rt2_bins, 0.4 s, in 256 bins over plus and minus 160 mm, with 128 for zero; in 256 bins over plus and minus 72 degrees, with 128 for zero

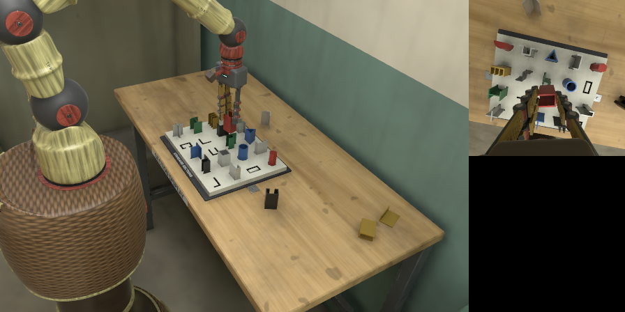R 520 122 152, 2 0 -100, 38 -93 1, 33. Base. Camera 70 -939 876, 32 72 -61, 93 -37 4

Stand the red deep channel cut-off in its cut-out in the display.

0 94 124 94 129 129 108 209 128 128 128
